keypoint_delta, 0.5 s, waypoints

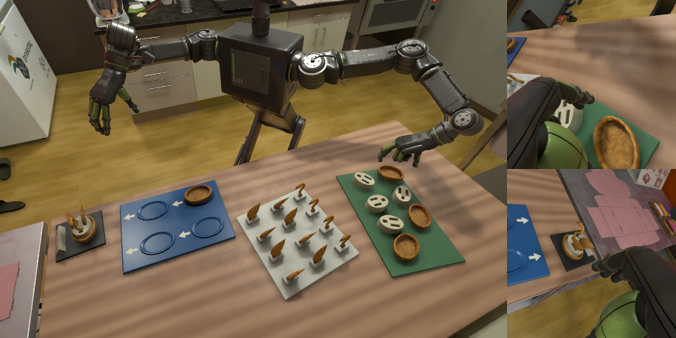R -378 477 633, 0 100 0, -47 0 -88, 96, tips 15 -12 123, 21 106 124, 4 106 125, -13 107 122, -28 104 102. L 508 643 644, -1 100 -1, 96 0 -27, 96, tips 15 10 124, 24 -101 126, 7 -103 125, -10 -40 66, -21 -39 60. Base. Camera 728, 1 73 68, 100 -2 0

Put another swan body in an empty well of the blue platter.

R500500500 L497554498500500499501501501t500500500i500498500r500500500l500500500 B500500500
